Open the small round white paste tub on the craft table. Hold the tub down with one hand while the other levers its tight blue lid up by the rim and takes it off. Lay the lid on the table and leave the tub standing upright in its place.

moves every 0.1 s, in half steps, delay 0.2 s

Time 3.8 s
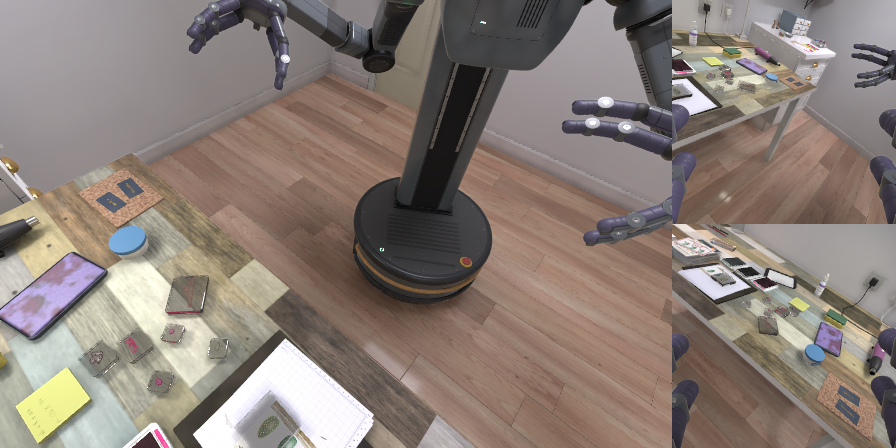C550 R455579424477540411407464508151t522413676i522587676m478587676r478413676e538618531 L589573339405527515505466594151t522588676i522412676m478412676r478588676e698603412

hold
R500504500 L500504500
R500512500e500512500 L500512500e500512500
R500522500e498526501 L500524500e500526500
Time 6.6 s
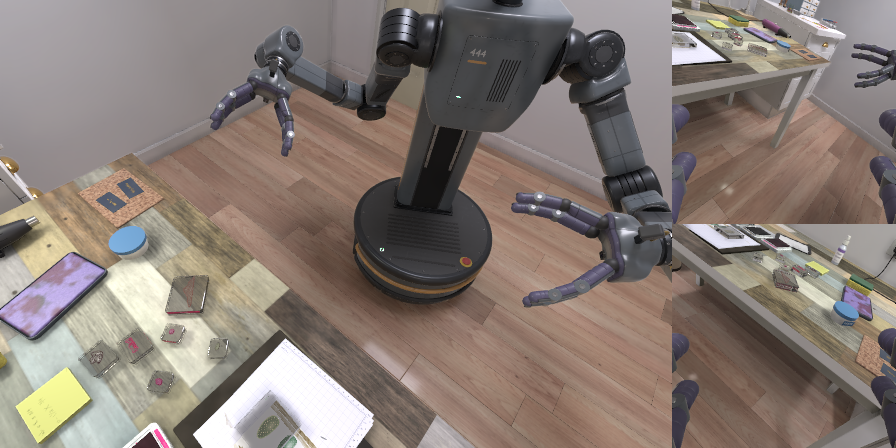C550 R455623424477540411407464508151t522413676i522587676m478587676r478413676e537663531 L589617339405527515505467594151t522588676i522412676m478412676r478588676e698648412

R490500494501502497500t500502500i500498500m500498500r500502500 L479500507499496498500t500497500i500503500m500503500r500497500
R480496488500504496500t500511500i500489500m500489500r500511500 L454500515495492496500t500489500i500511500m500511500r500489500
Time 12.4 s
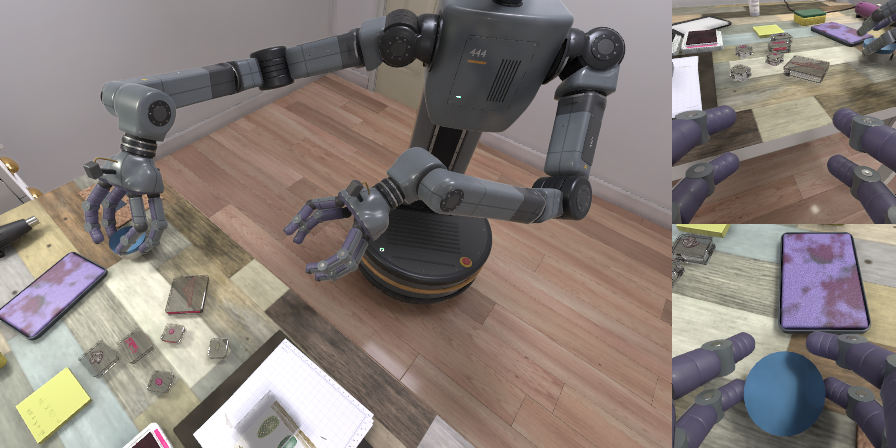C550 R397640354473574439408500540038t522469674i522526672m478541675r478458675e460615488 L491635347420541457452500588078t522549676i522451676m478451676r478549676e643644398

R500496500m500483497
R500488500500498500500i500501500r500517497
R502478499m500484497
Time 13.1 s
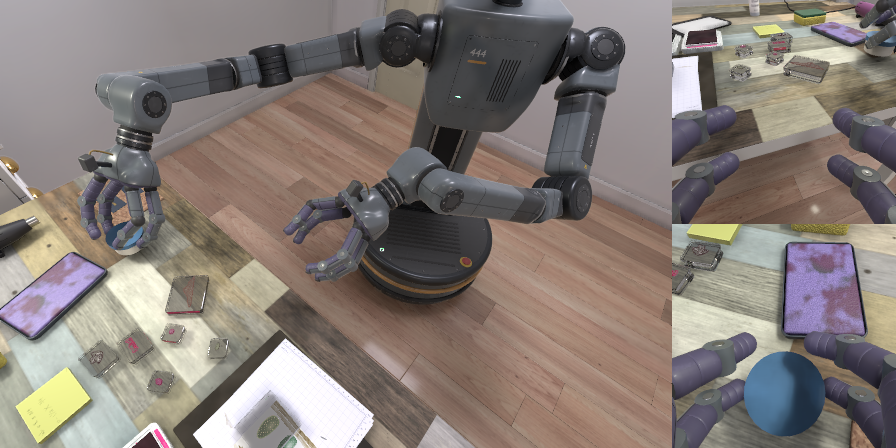C550 R397635354475574438407500537038t522469674i522526673m478541675r478458675e459613488 L491635347420541457452500588078t522549676i522451676m478451676r478549676e643644398

R563480478500470500500t500501500i500499500m500483497
R575494474500466500500r500518497
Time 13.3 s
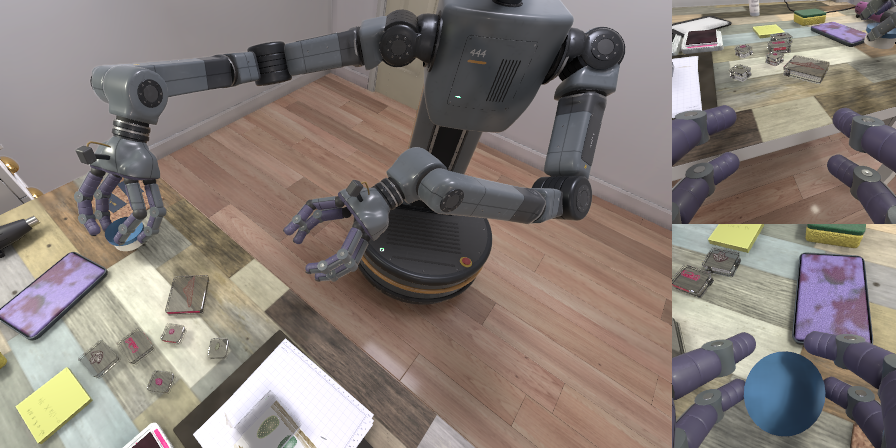C550 R401630353480574436405500530038t522469674i522526673m478541675r478458675e458611487 L491635347420541457452500588078t522549676i522451676m478451676r478549676e643644398

R577498471500466500500
R577500471500466500500e501510481
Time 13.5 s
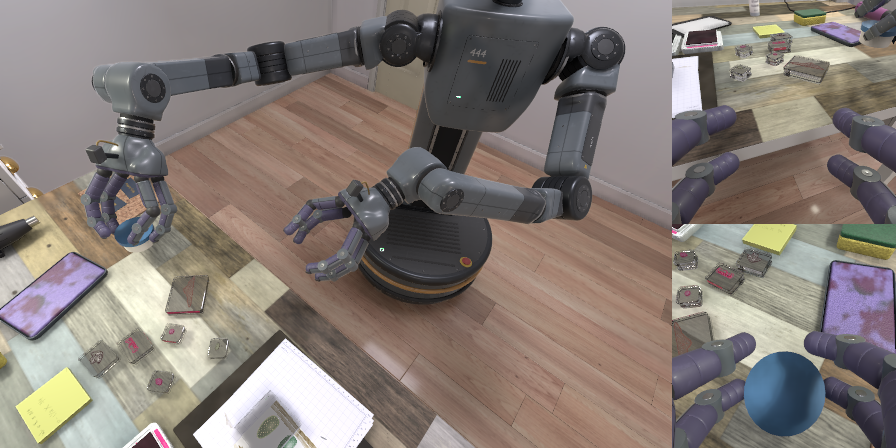C550 R409629350488574434402500518037t522469674i522525673m478541675r478458675e458611486 L491635347420541457452500588078t522549676i522451676m478451676r478549676e643644398

R578498473499466498500i500501500r500517497
R578498473501466497500
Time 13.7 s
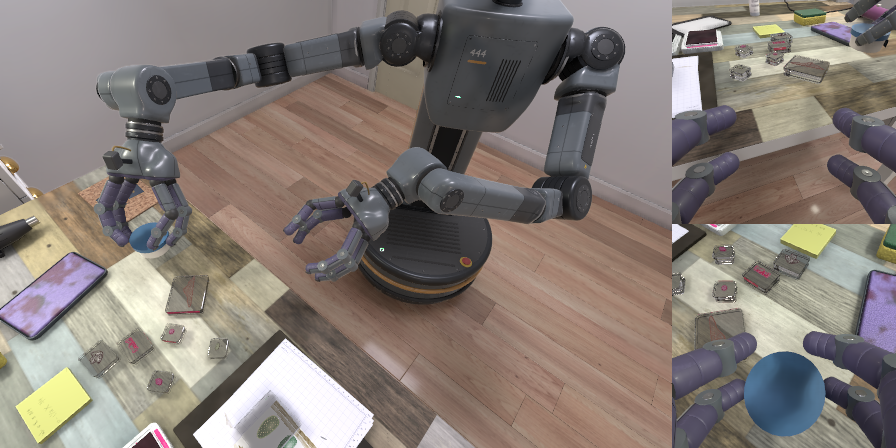C550 R418629347496574433400499505036t522469674i522525673m478541675r478458676e458611485 L491635347420541457452500588078t522549676i522451676m478451676r478549676e643644398

R578498473500466500500t500499500m500484497r500516497
R577498471500466500500i500501500
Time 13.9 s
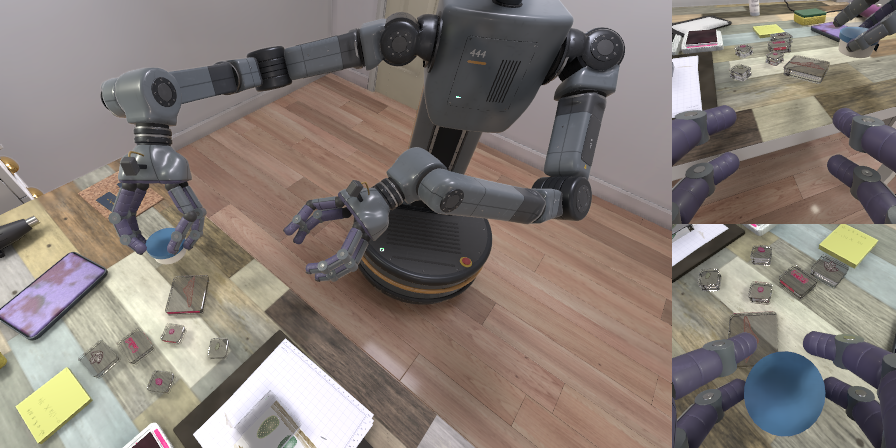C550 R427629344505574433400500492037t522469674i522525673m478541675r478458676e459613483 L491635347420541457452500588078t522549676i522451676m478451676r478549676e643644398

R577500471499466498500
R576498472499466498500r500517497e512524453
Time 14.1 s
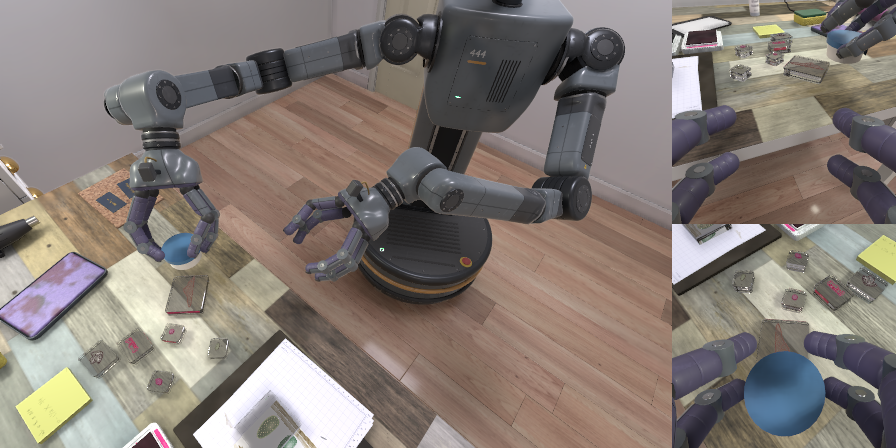C550 R436629341513575435402499480038t522469674i522526673m478541675r478458676e459613480 L491635347420541457452500588078t522549676i522451676m478451676r478549676e643644398

R574500473500468500500t500501500i500499500m500483497e514524450
R569498473500470500500r500518497
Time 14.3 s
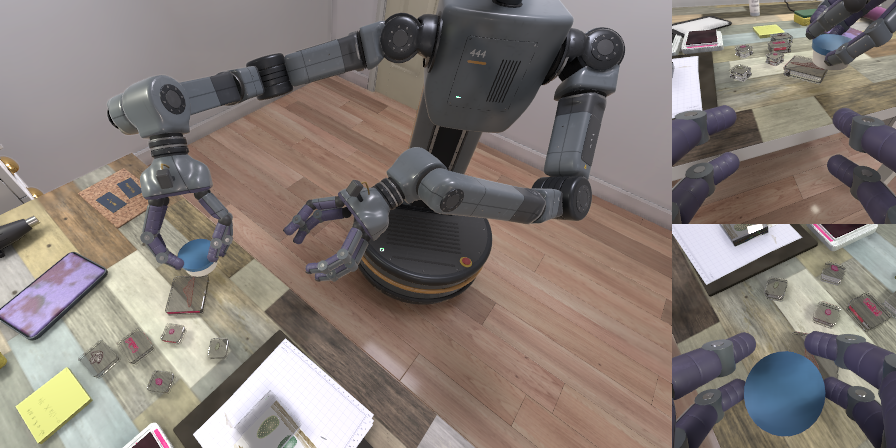C550 R444629337522574437406500467039t522469674i522526673m478542675r478458676e460615476 L491635347420541457452500588078t522549676i522451676m478451676r478549676e643644398

R562504477500472500500m500482497
R553512481499476498500m500483497
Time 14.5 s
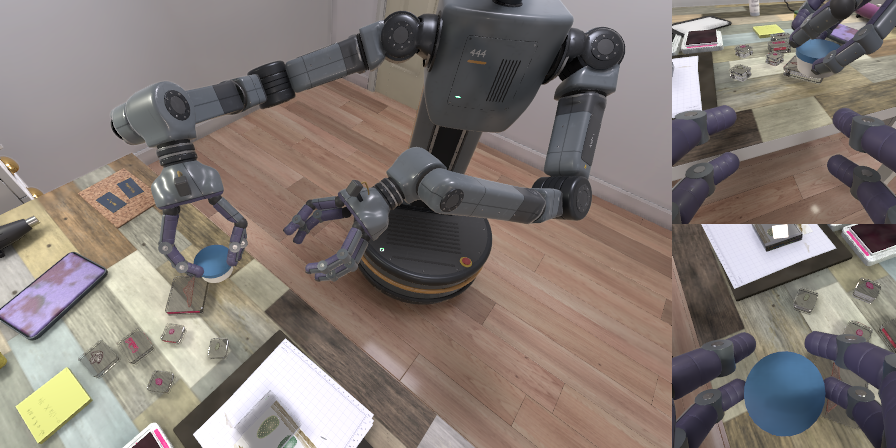C550 R453629334529575440410500456038t522469674i522526673m478541675r478458676e461617470 L491635347420541457452500588078t522549676i522451676m478451676r478549676e643644398

R540524486499482498500r500517497
R525534491500488500500t500499500i500501500m500484497
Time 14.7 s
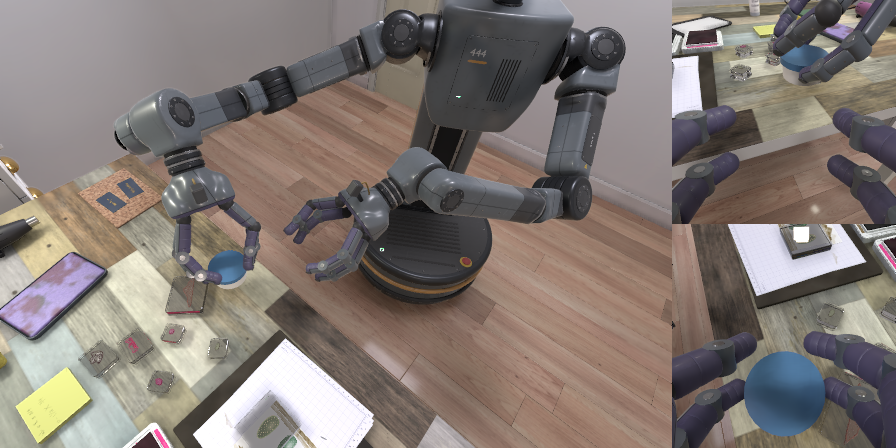C550 R459630332535575444415500447037t522470674i522525673m478541675r478458676e463619465 L492635347420541457452500588078t522549676i522451676m478451676r478549676e643644398

R512536496500492500500r500516497
R503532501i500502500m500485497r500515497
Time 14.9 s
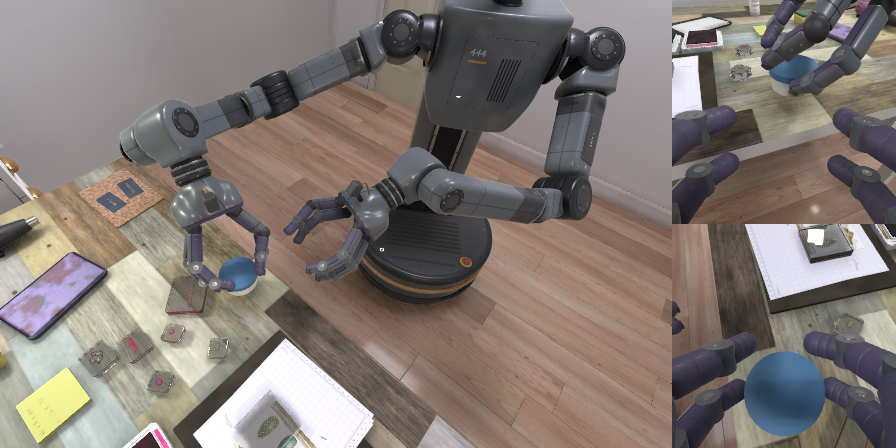C550 R464634331539574446419500441037t522469674i522525673m478541675r478458676e464621462 L491636347420541457452500588078t522549676i522451676m478451676r478549676e643644398

R500524500t500493501i500508502m500492499r500508499
R500516500t500482502i500521503m500506500r500495500
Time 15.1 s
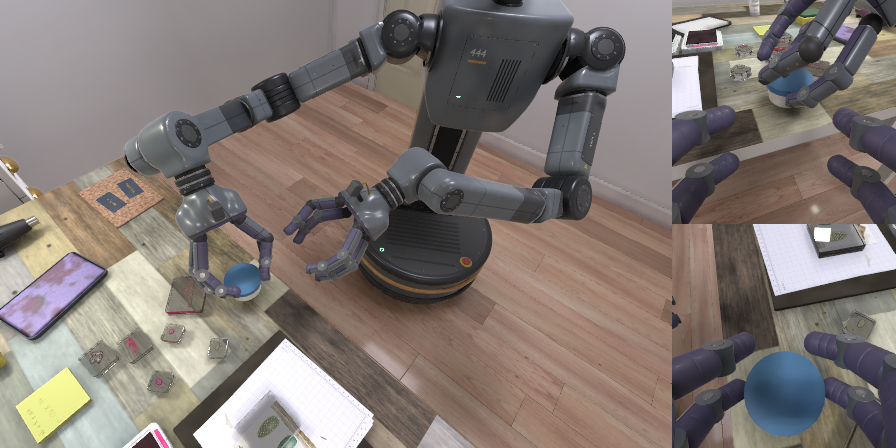C550 R464637330540574447420500439038t522469674i522526673m478542675r478458676e465622462 L491635347420541457452500588078t522549676i522451676m478451676r478549676e643644398

Rt500476502i500529503m500515500r500485500
Rt500481501i500524501m500516500r500484500
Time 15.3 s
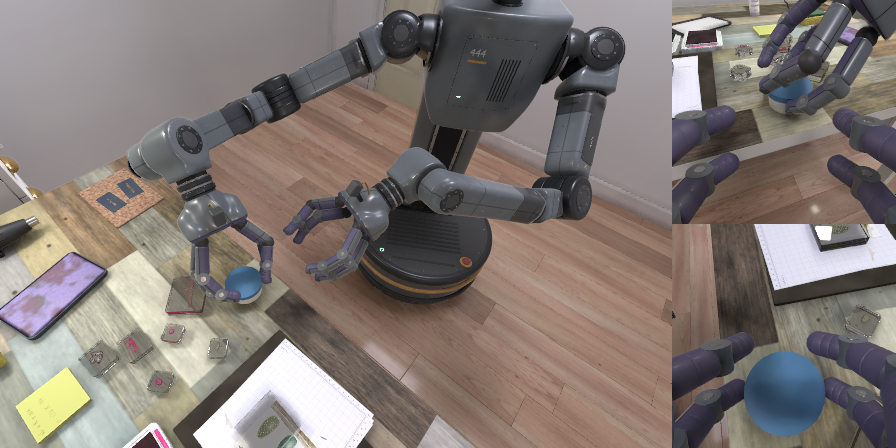C550 R464639330540574447420500439046t522465674i522530674m478542676r478458676e465623463 L491635347420541457452500588078t522549676i522451676m478451676r478549676e643644398

hold
Rm500505500r500495500
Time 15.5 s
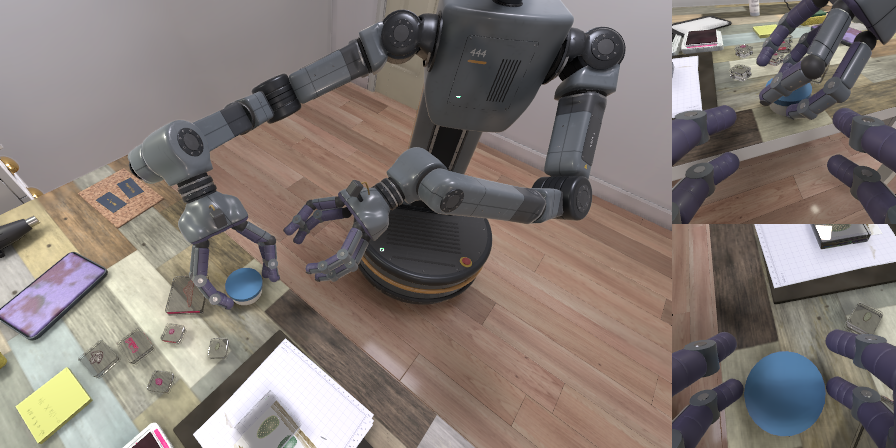C550 R464640330540574447420500440081t522448676i522549676m478550676r478450676e465623463 L491635347420541457452500588078t522549676i522451676m478451676r478549676e643644398

Rm500501500r500499500 Lt500501500
R497492506
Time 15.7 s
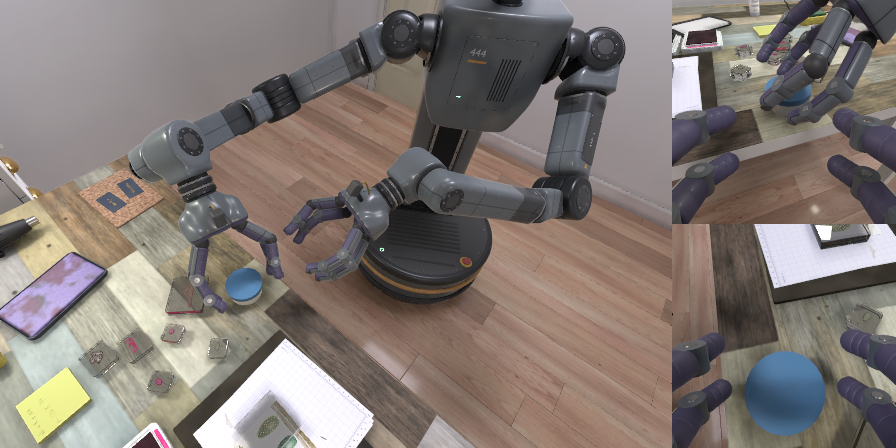C550 R464640330540574447420500440095t522443676i522557676m478557676r478443676e465623463 L491635347420541457452500588078t522549676i522451676m478451676r478549676e643644398

R491480514 L499500498
R485466519 L489502492497504506500
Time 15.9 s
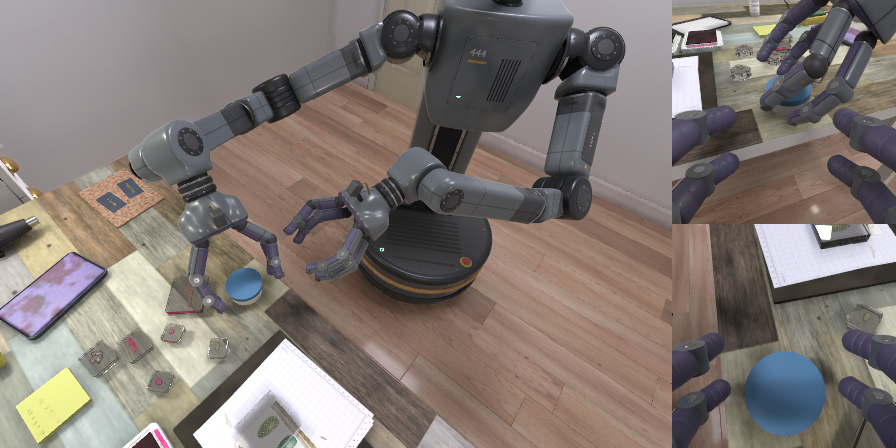C550 R464640331540574447420500440096t522443676i522557676m478558676r478442676e465623463 L491635347420541457452500588078t522549676i522451676m478451676r478549676e643644398

R483456523t500505500i500495500m500495500r500504500 L480502488493506513500
R485452519r500505500 L476506483492508515500
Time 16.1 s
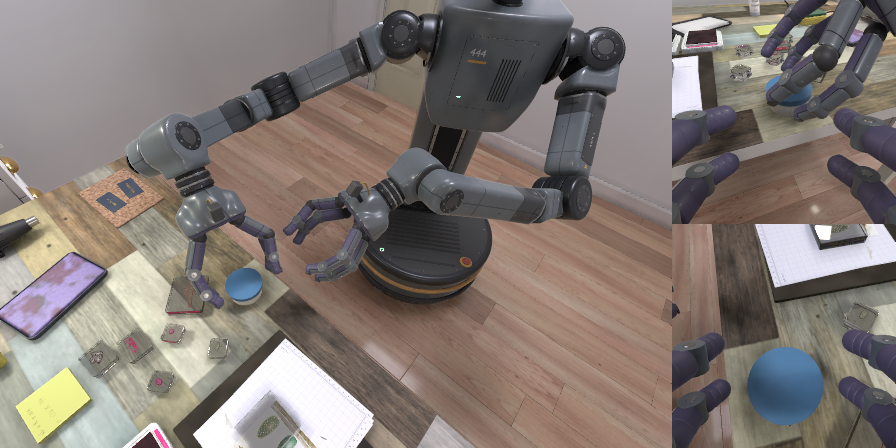C550 R463637332540574447420500440096t522443676i522557676m478558676r478442676e464622464 L491635347419540457453500588079t522550676i522451676m478451676r478549676e643644398

R489454517t500505500i500494500m500495500r500505500 L476506483493508517500
R492462511t500504500i500496500m500495500r500505500 L481504485492506515500
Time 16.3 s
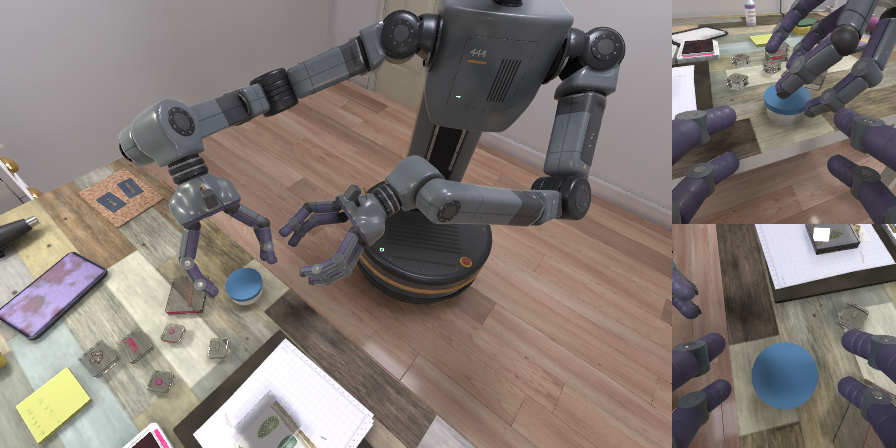C550 R461631335540574446420500440089t522446676i522554676m478555676r478445676e463619466 L487636345415533459456500590079t522550676i522451676m478451676r478549676e642644398

R495470507i500495500m500495500r500505500 L487502489495504512500
R497482504i500498500m500498500r500503500 L493500495
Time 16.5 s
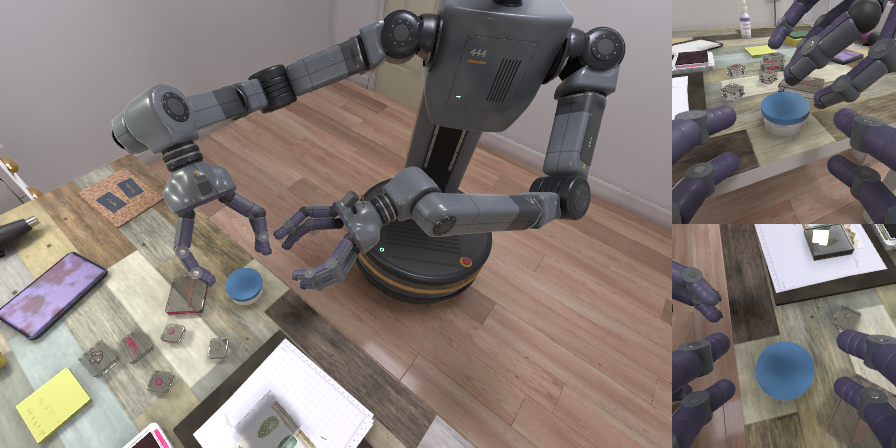C550 R460627337540574447420500440086t522448676i522552676m478553676r478447676e462618466 L485636344413529460458500591079t522550676i522451676m478451676r478549676e642644398

Rt500504500i500493500m500493500r500507500 L497500499498502501500
Rt500501500i500501500m500500501r500500501 L500500500
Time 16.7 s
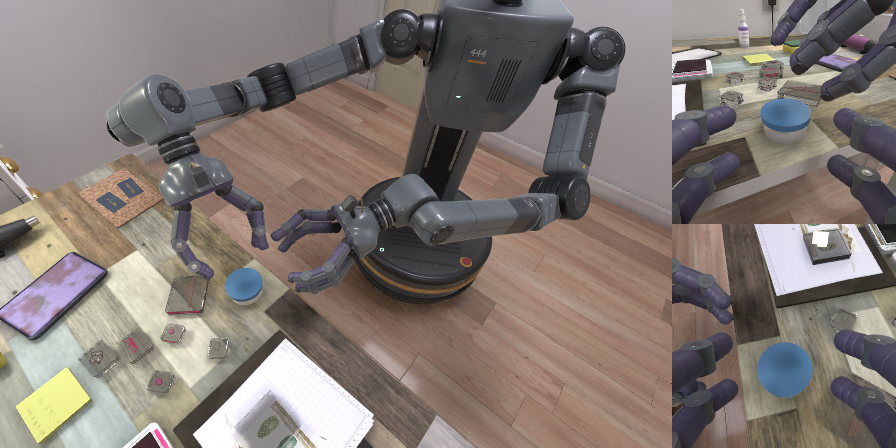C550 R459624337540574446420500440081t522450676i522550676m478550676r478450676e462617466 L484636342412525460459500591079t522550676i522451676m478451676r478549676e642644398

Rt500499500i500501500m500501500r500499500
Rt500498500
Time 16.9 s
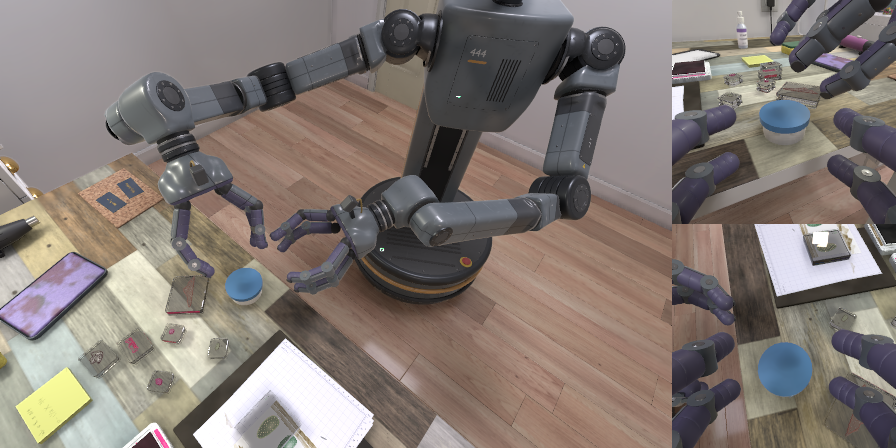C550 R459624337540574447420500440077t522452676i522547676m478548676r478452676e462617466 L484636342411525461460500591079t522550676i522451676m478451676r478549676e642644398

hold
R502498499503500501500 L495502498499500503500
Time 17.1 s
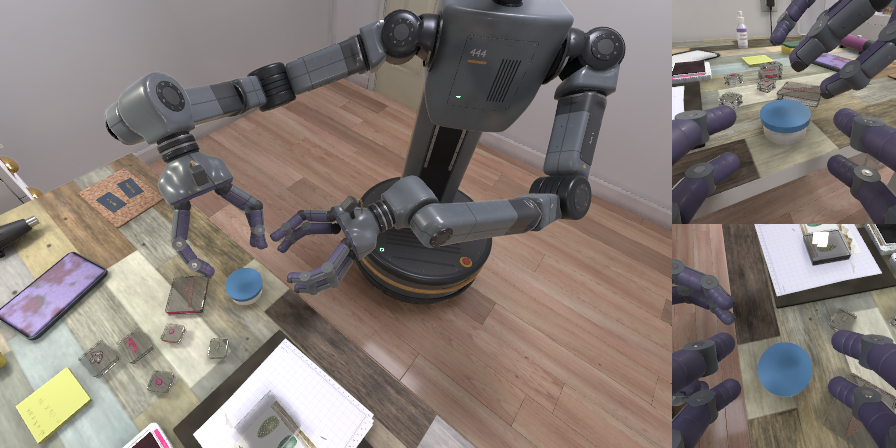C550 R459624337540574447420500440079t522451676i522549676m478549676r478451676e462617465 L484636342411525461460500591079t522550676i522451676m478451676r478549676e642644398

R503492496507500505500 L480506492498500505500
R503486494511500508500 L466512486498500505500
